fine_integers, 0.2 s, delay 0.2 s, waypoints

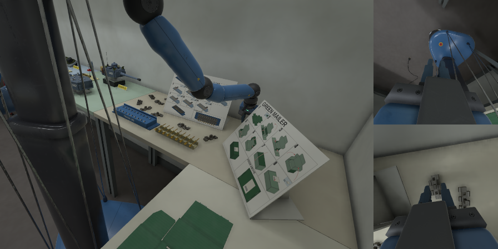R 452 -719 62, 30 -15 -94, -45 -89 0, 28. L 185 219 89, 0 0 -100, 0 -100 0, 17. Base. Camera -538 -395 547, 87 3 -49, 8 -99 9
45236,-71889,6201,29387,-7029,5113,2766,18543,21933,8884,-31415,0,24,1710,0,0,0

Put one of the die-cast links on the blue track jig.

45405,-71838,6070,29360,-7042,5154,2766,18513,21981,8875,-31415,0,4,1710,11,19,5
